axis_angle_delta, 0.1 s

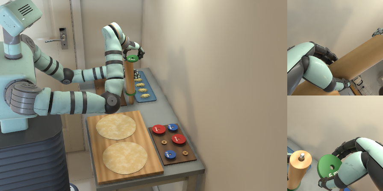R 536 0 318, 7 29 -95, 100 2 8, 51, tips 13 7 105, 18 70 105, 3 71 105. L 547 69 179, -42 -87 26, -91 42 -7, 39, tips 14 -13 105, 18 -64 105, 3 -64 106. Base. Camera 140 -1233 979, 29 78 -56, 94 -33 3

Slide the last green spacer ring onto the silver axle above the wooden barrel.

right position: 0.0 2.0 0.5; rotation: 0.99 -0.15 0.08 0.4; gripper: 3.6; thumb: 0.1 1.3 -0.1; index: 0.0 -0.9 -0.1; middle: 0.0 -0.5 -0.1
left position: 0.1 0.1 -0.2; rotation: 0.71 0.70 0.10 0.4; gripper: 2.4; thumb: 0.1 -2.5 -0.6; index: -0.1 1.4 -0.3; middle: 0.0 0.9 -0.2
